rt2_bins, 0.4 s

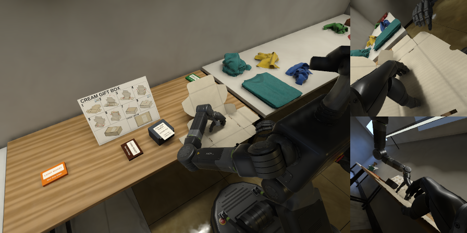R 253 -155 27, 51 70 -50, 28 42 87, 36, tips 15 21 124, 21 72 126, 4 73 125, -13 73 121, -28 75 110. L 436 15 16, 1 -2 -100, 2 100 -2, 85, tips 16 5 124, 21 -95 126, 4 -95 125, -12 -96 122, -27 -95 107. Base. Camera -121 620 943, 61 -34 -72, -52 -85 -4

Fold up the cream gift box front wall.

0 152 173 118 151 116 105 159 128 128 128 128 128 128 128 128 128 128 128 128 128 128 128 128 128 128 128 128 128 71 128 127 128 128 129 128 128 128 128 128 128 128 128 128 128 128 128 128
